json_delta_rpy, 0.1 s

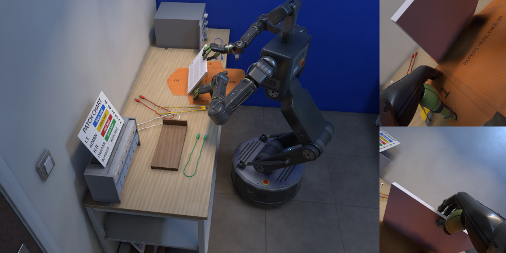R 491 87 180, 57 49 -66, 48 45 75, 6, tips 16 31 124, 27 52 124, 4 53 124, -12 51 118, -25 53 108. L 376 253 14, 4 0 -100, -98 -18 -3, 96, tips 15 13 123, 21 -106 124, 4 -107 125, -13 -107 122, -28 -104 102. Base. Camera -576 1599 1351, 45 -56 -69, -80 -60 -4

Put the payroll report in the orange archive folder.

{"right": {"position": {"x": -12.0, "y": -7.3, "z": -11.7}, "rotation": {"roll": -0.5, "pitch": -0.2, "yaw": -1.2}, "grip": 0.00}, "left": {"grip": 0.93}}
